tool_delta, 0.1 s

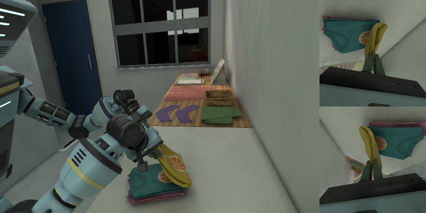R -39 374 605, 36 74 57, -84 52 -14, 7. L -62 373 742, 52 73 -44, 84 -52 14, 7. Base. Camera 556, -2 31 95, 100 7 0

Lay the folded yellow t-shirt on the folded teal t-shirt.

R500510501503499499499 L500489499497500502499 B500500500
